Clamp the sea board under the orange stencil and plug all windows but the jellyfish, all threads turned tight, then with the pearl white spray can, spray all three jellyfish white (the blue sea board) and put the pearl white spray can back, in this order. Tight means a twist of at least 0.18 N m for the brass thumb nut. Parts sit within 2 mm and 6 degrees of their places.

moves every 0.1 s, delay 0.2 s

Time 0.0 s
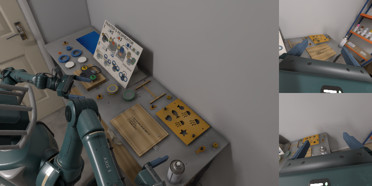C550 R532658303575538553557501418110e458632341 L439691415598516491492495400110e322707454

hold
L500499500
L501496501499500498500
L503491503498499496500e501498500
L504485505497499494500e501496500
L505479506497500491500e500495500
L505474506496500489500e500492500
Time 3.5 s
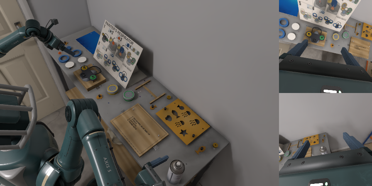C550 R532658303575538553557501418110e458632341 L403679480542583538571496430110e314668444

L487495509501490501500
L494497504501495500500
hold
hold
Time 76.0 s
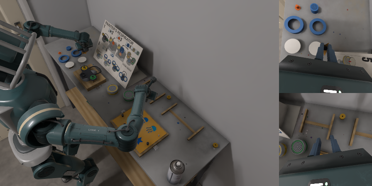C550 R518742446524582551591500458030e489682346 L403742553474583550589499547012e344675519

L537498464
L529499472
L520500481
L510501491
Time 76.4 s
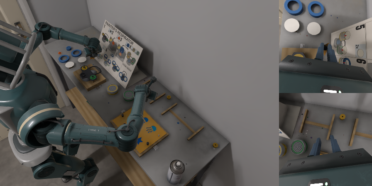C550 R518741446524582551591500458030e489682346 L420741537474583550588500547012e361676517

L503500497e504497499
hold
hold
hold
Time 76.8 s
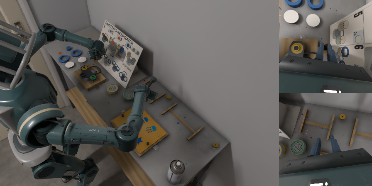C550 R518741446524582551591500458030e489682346 L425741531474583550588500547012e367676515

B500498500
B500496500
B500492500
B500489500
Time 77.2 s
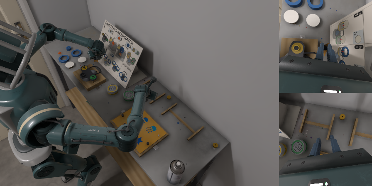C550 R518741446524582551591500458030e490682345 L425741531474583549588500547012e367676515

B500486500
B500483500
B500481500
B500478500
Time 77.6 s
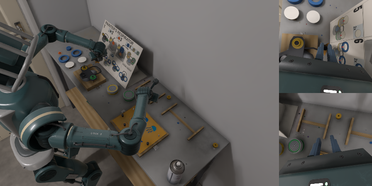C550 R521741442524582551591500458030e492682342 L428741527474583549588500547012e370676512

B500475500
B500473500
B500471500
B500468500
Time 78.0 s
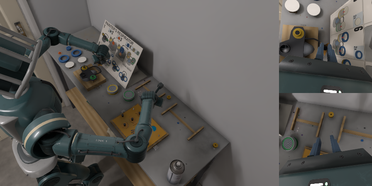C550 R528741433524582551591500458030e500682332 L435741518474583550588500547012e377676502

B500466500
B500465500
B500464500
B500463500
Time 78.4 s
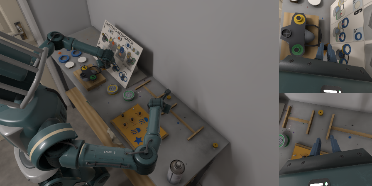C550 R537741421524582552591500458030e509682321 L444741507474583550588500547012e386676490

B500462500
B500461500
B500461500
B500461500
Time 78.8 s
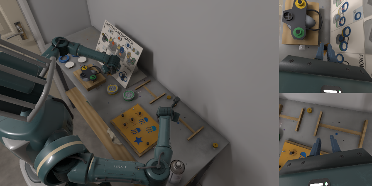C550 R547741408524582551591500458030e519682308 L454741494474583550588500547012e396676477

B500460500
B500460500
B500462500
B500463500
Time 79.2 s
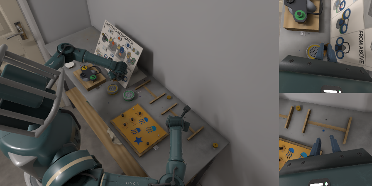C550 R557741396524582551591500458030e527682298 L464741482474583550588500547012e404676467

B500464500
B500465500
B501466500
B501468500
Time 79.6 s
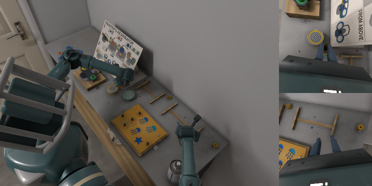C550 R567741384524582552591500458030e537682285 L474741469474583550588500547012e414676454

B500470500
B499472499
B500475499
B500477500
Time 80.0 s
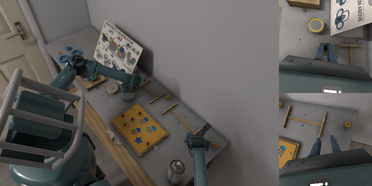C550 R575742373524582552591500458030e546682274 L482741458474583550588500547012e423676443

B500480501
B500482500
B500485500
B500488500
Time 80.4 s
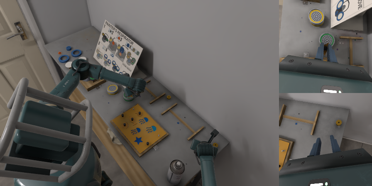C550 R581741365524582552591500458030e552682266 L488741451474583550588500547012e430676435

B500492500
B500495500
hold
hold
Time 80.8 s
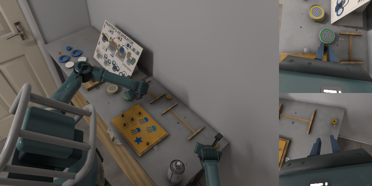C550 R584741361524582552591500458030e556682261 L491741447474583550589500547012e433676431

hold
R501504507 L501500491500503500500
R502509514 L502499479500507500500
R501512516 L504500466500511500500
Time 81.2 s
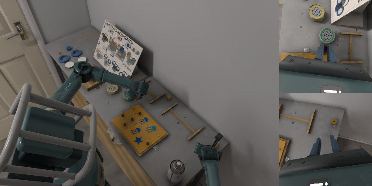C550 R584742363524582551591500458030e556683262 L491741446475583550589500545012e433676431

R501511514 L505501455500514500500
R501507509 L505502448500516500500
L505504446500517500500
L505506447500517500500
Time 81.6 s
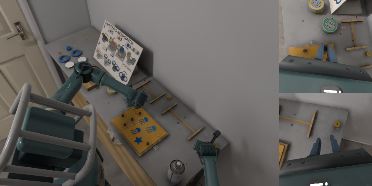C550 R585746368524582551591500458030e556685268 L493741430484583554596500529012e434676430

L506507446500517500500e525503488
L507509446500517500500
L506510446500517500500
L505511448500516500500
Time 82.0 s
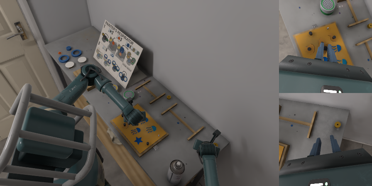C550 R585746368524582551591500458030e556685269 L496744404500582557600499501012e445678425

L505511451500515500500
L504510462500512500500
L503508475500509500500
L501505487
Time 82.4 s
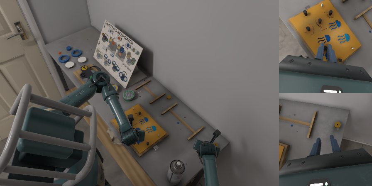C550 R585746368524582551591500458030e556685269 L497748385512582556598499481012e455682419

L501501496
hold
hold
L503502502500501499500
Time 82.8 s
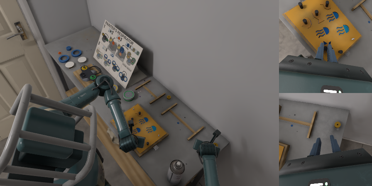C550 R585746368524582551591500458030e556685269 L498750380515582555597499475012e459684416

L506505504
L507507505
L507508505
L505508503
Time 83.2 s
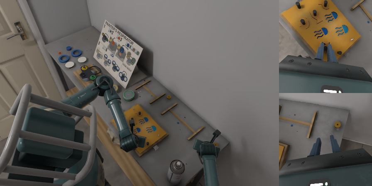C550 R585746368524582551591500458030e556685269 L500751381516582555597498474012e458684416

L501507500
L500506500e502499498
L500505500e502499498
L500503500
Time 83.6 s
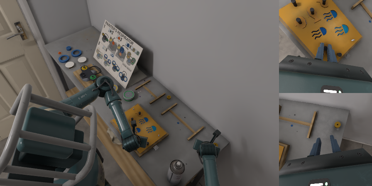C550 R585746368524582551591500458030e556685269 L501754382516582555597498474012e458685416

L500503500
hold
hold
L500503500500500501518
hold
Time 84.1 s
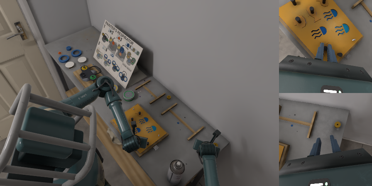C550 R585746368524582552591500458030e556685269 L501755382516582555597498474012e459685415

hold
hold
L499499500
L500498500
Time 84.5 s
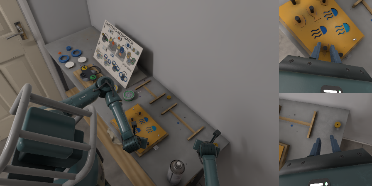C550 R585746368524582551591500458030e556685269 L501756382515582555597499474030e459686415

L500494500
L500489500
L500486500
L500487500
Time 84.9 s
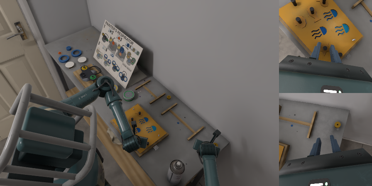C550 R585746368524582551591500458030e556685269 L501754382515582555597499474030e459685415

L500490500
hold
hold
hold
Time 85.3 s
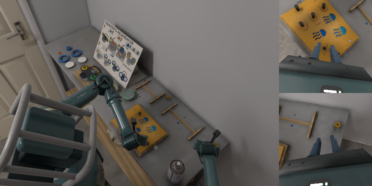C550 R585746368524582551591500458030e556685269 L501749382515582555597499474030e459682416

B500502500
B499506499
B498510499
B498509499
hold
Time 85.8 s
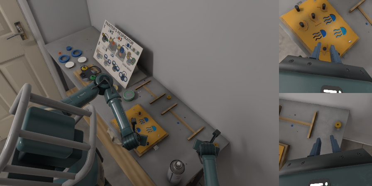C550 R584746369524582551591500458030e554685270 L500749383515582555597499474030e457682417

hold
hold
hold
hold
